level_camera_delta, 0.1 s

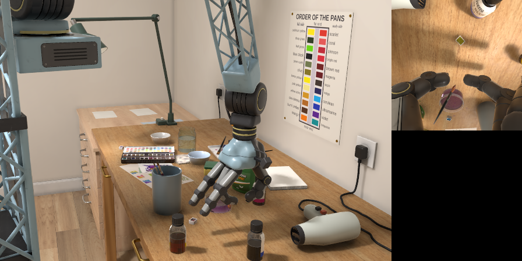R 125 485 1026, 0 100 0, -89 0 -45, 24, tips 0 -25 158, 30 124 157, 0 22 160, -30 124 157. Base. Camera 566, 0 27 96, 100 -1 0

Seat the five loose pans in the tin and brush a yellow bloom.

R508501483500534500499t500500500i500500501m500500500r500500501 B500500500
